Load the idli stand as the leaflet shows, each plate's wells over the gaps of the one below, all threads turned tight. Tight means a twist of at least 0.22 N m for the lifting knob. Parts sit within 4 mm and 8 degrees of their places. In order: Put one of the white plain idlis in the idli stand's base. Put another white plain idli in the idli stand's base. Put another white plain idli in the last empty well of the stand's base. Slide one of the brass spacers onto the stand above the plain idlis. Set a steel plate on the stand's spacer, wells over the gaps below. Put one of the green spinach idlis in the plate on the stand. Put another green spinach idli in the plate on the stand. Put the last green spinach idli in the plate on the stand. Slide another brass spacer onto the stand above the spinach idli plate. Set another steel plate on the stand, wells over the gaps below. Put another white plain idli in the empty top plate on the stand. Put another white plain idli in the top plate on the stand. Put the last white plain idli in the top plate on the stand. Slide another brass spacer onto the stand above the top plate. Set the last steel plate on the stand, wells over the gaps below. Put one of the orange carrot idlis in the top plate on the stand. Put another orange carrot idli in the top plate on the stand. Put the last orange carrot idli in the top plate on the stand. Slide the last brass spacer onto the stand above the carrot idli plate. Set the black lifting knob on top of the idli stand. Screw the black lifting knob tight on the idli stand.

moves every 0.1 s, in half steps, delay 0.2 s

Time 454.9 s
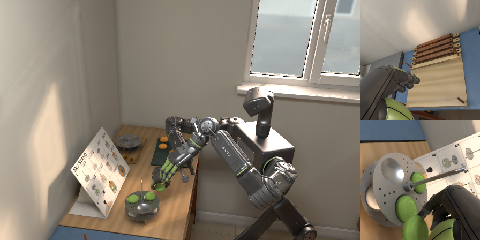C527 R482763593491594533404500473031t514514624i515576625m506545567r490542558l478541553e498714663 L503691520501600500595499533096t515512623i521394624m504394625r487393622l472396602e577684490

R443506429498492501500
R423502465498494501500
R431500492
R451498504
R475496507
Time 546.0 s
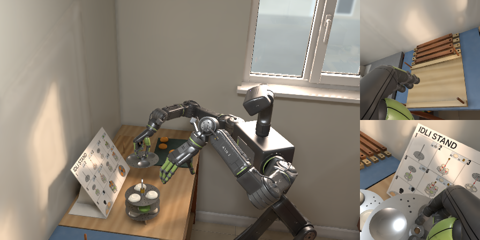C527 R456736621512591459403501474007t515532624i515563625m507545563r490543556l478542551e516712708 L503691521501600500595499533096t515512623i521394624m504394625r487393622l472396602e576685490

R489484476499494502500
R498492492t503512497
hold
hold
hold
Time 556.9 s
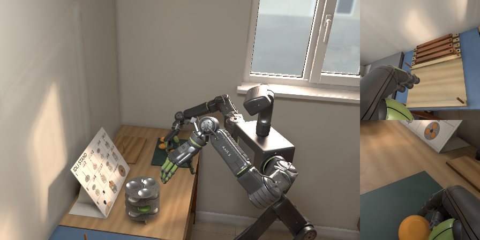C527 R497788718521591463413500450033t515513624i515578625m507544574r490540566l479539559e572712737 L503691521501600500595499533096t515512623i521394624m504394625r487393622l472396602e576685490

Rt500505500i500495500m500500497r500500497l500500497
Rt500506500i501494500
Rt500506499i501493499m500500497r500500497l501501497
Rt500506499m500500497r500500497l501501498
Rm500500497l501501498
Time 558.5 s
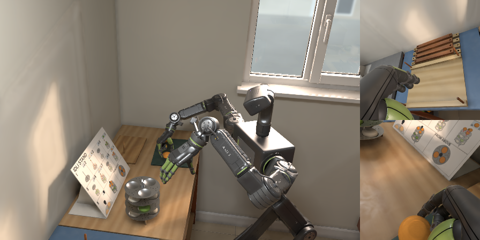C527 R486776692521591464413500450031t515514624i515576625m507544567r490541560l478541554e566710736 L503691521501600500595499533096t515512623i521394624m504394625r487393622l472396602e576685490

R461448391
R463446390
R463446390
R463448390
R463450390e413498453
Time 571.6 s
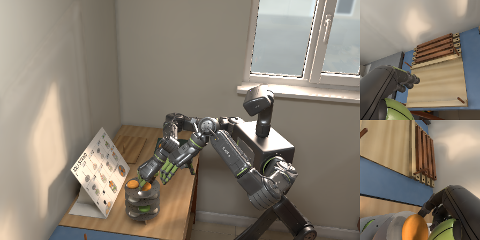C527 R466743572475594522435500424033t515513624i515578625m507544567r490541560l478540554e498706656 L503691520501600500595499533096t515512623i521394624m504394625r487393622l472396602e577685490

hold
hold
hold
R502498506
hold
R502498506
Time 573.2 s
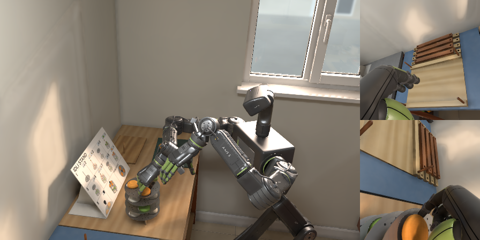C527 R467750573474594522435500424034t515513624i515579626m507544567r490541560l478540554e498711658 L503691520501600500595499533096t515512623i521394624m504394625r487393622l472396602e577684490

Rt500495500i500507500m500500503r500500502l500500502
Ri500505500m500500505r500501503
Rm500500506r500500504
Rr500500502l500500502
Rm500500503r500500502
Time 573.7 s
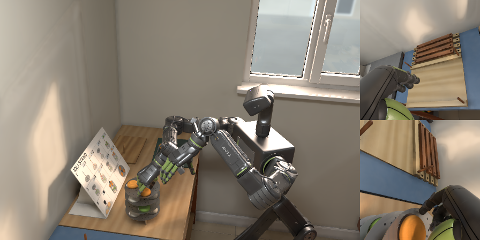C527 R466750573474594522435500424043t515507624i515586626m507544570r490541562l478540555e498711658 L503691520501600500595499533096t515512623i521394624m504394625r487393622l472396602e577684490

Rr500500502
Rl501500502
hold
R501496504r500499501
R497480511l500499501
R491462526t500499500i500502500
R482458558500498500500
R475466591500496500500l501500500e508486583
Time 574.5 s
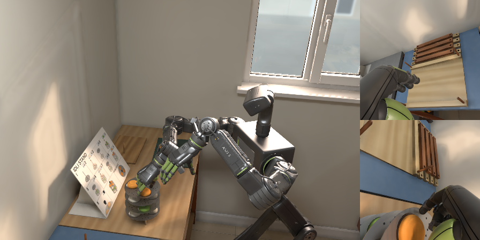C527 R466748574474594522435500424043t515507624i515586626m507544574r490540566l478540559e498710658 L503691520501600500595499533096t515512623i521394624m504394625r487393622l472396602e577684490

R474480614500496500500e517494606
R479492625500494500500e527502611
R488504627500492500500
R495510629500492500500
R501514627500492500500
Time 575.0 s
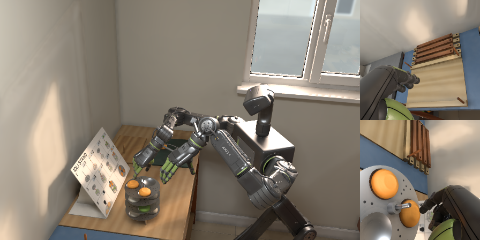C527 R460742598473594521438500421045t515506624i515588626m507544574r490540566l479539559e502707681 L503691520501600500595499533096t515512623i521394624m504394625r487393622l472396602e577684489

R506520625501492498500
R510524624501492498500
R514528623500492500500
R520530621500490500500
R524530620500490500500
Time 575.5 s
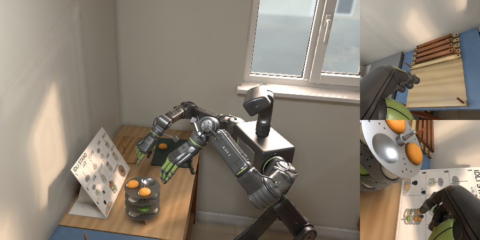C527 R460747633472594519445500417045t515506624i515588626m507544574r490540566l479539559e519712712 L503691521501600500595499533096t515512623i521394624m504394625r487393622l472396602e577685490

R524530622500492500500
R525532620500490500500
R529534619502490499500
R529536619502492499500
R531536616500492500500e573490522
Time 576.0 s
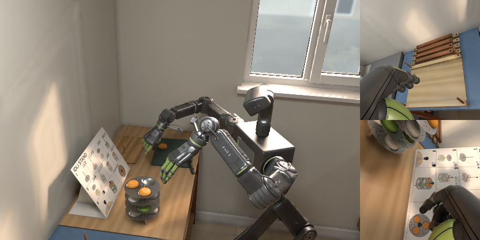C527 R465756667470594515453499412045t515506624i515588626m507544574r490540566l479539559e546712731 L503691521501600500595499533096t515512623i521394624m504394625r487393622l472396602e576685490

R531536616500490500500e567496515
R531538616500490500500e555500511
R531538616502492499500
R531538616502492499500
R530538614502492499500
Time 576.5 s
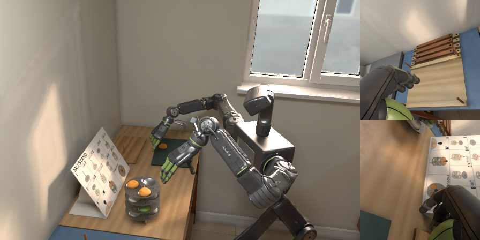C527 R473767700469594513460499408045t515506624i515588626m507544574r490540566l479539559e566710736 L503691521501600500595499533096t515512623i521394624m504394625r487393622l472396602e576685490

R525534605
R521528590502496501500
R516520566
R508512539
R503504518
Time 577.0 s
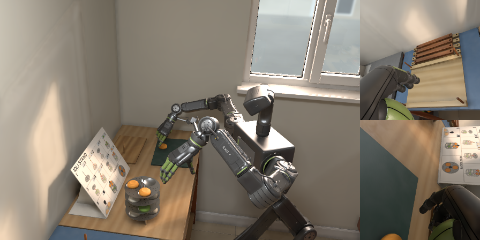C527 R480778732468594512465500406045t515506624i515588626m507544574r490540566l479539559e571712737 L503691521501600500595499533096t515512623i521394624m504394625r487393622l472396602e577685490

hold
R501498498500500500500
hold
hold
hold
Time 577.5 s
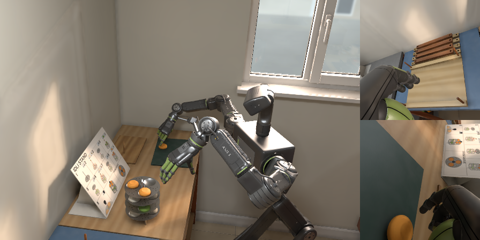C527 R481779735468594512465500406045t515506624i515588626m507544574r490540566l479539559e571712737 L503691521501600500595499533096t515512623i521394624m504394625r487393622l472396602e577685490

hold
R501496498
R503496495
R503496495
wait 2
R502516499
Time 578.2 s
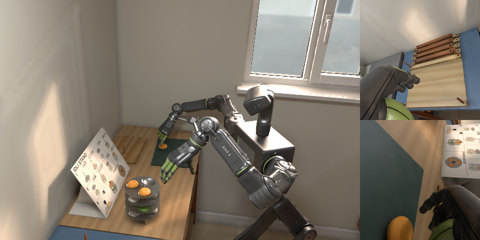C527 R481779735468594512465500406045t515506624i515588626m507544574r490540566l479539559e571712737 L503691521501600500595499533096t515512623i521394624m504394625r487393622l472396602e577685490

R502534499t500505500i500496500
R502538499
R502530499t500505500i500496500
R502516499t500505500i500496500
Ri500496500
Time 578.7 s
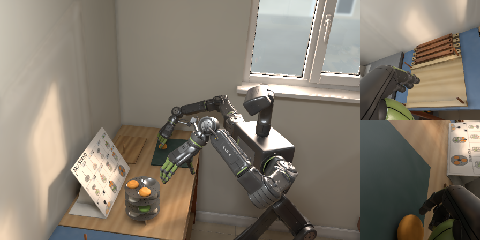C527 R481787735468594512465500406038t515510624i515584626m507544574r490540566l479539559e569713737 L503691521501600500595499533096t515512623i521394624m504394625r487393622l472396602e577685490

Rt500504500i500495500
Rt500503500i500495500
Rt500503500i500495500
Rt500501500i500498500
Rt500505500i500495499m500500497r500500498l500500498
Rr500500497
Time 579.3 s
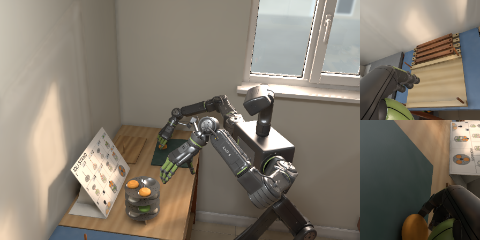C527 R481787735468594512465500406032t515514624i515578626m507544574r490540566l479539559e568713737 L503691521501600500595499533096t515512623i521394624m504394625r487393622l472396602e577685490

Rt501507499i501494499m500500497r500500497l500500497
Rm500500497r500500497
Rm500500497r500500497l501501498
Rt500506500i500494500m500500497l501501498
R503494495
R502478485m500500498r500501498l500500499
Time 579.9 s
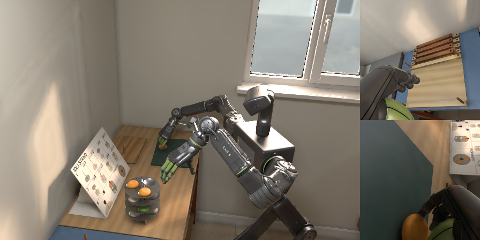C527 R481788735468594512465500406031t515515624i516578625m507544569r490540561l479540555e568713737 L503691521501600500595499533096t515512623i521394624m504394625r487393622l472396602e577685490

R499458469
R497444440
R496436411
R494436391500498500500
R494442383500494500500e494496500
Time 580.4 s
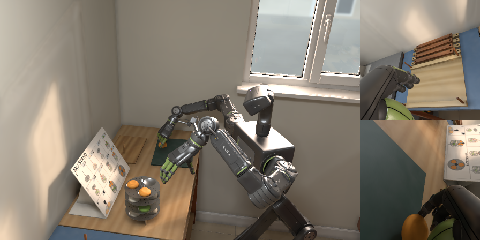C527 R480778725468594512465500406031t515515625i515578626m507544567r490541559l479540554e572710737 L503691521501600500595499533096t515512623i521394624m504394625r487393622l472396602e577685490

R495446378498490501500
R494448376498488501500
R494454376499486498500
R494456376500484500500
R496458376498482501500
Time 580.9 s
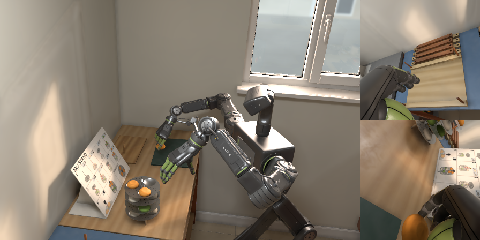C527 R479765696467594510472500404031t515515625i515578626m507544567r490541559l479540554e569709737 L503691521501600500595499533096t515512623i521394624m504394625r487393622l472396602e576685490

R496460374498482501500
R496462374500482500500
R496464374500480500500
R493466373498480501500
R493468373498482501500
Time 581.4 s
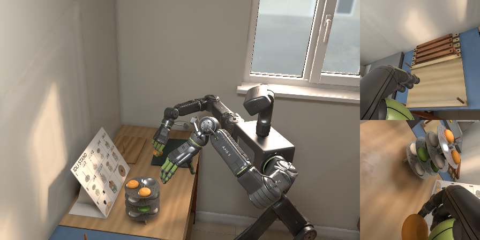C527 R477753658466594504490500401031t515515625i515578626m507544567r490541559l479540554e544712730 L503691521501600500595499533096t515512623i521394624m504394625r487393622l472396602e576684490

R495470372498482501500e401500436
R493472373500482500500e404492424
R493476373501484502500e411492414
R491480373499484502500e422496407
R492484381498486501500e433494407
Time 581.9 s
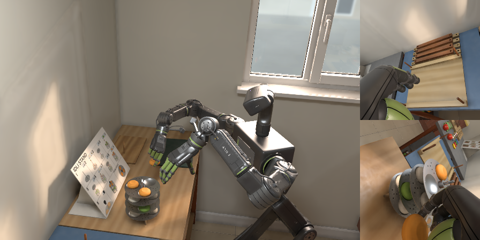C527 R474746623467594498507500400031t515515625i515578626m507544567r490541559l479540554e518712710 L503691521501600500595499533096t515512623i521394624m504394625r487393622l472396602e577684490

R493486393500490500500
R495490420499494502500
R497494449
R498496480
hold
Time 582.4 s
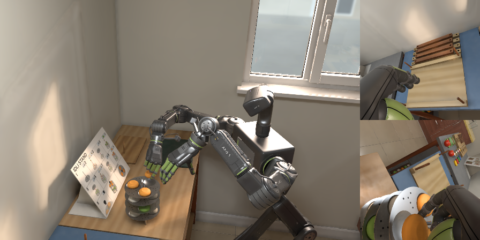C527 R472743596467594494517500401031t515515625i515578626m507544567r490541559l479540554e506710691 L503691520501600500595499533096t515512623i521394624m504394625r487393622l472396602e576685490

hold
R502498501
hold
hold
R502498501
hold
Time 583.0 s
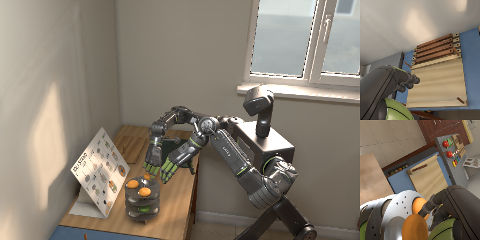C527 R471743593466594494517499401031t515515625i515578626m507544567r490541559l479540554e504710689 L503691520501600500595499533096t515512623i521394624m504394625r487393622l472396602e577685490

R503498503
hold
hold
hold
R501514502
R499530504
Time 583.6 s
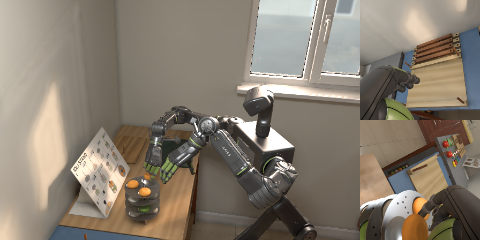C527 R471743593466594494517499401031t515515625i515578626m507544567r490541559l479540554e505710689 L503691520501600500595499533096t515512623i521394624m504394625r487393622l472396602e577685490

R499534504
R501526502t499505499i500496499r500501500
R502512501t500502500i500499500r500501500
R502502501t500499500i500501500r500499500
Rt500496500i500503500r500499500
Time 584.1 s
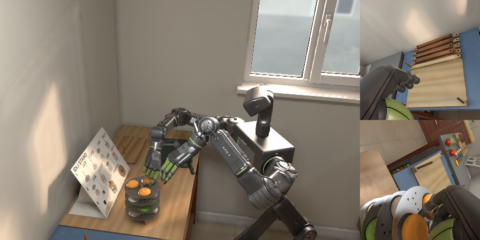C527 R471750594466594494517500401031t515515624i515578625m507544567r490541559l479540554e505714690 L503691520501600500595499533096t515512623i521394624m504394625r487393622l472396602e577685490

Rt500495500i500505500
Rt500493500i500507500m500500503r500500502l500500502
Rm500500505l500499504
Rt500497500m500500506
Rr500500502l501499503
